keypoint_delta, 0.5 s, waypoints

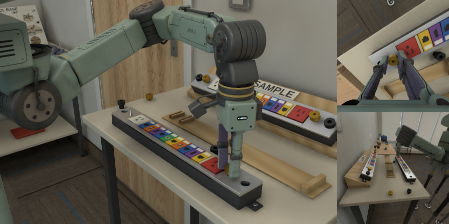R 117 376 591, 0 100 0, -13 0 99, 22. Base. Camera 438, -1 40 92, 100 2 0

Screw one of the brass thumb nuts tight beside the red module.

R499500501475499515526500482 B500500500
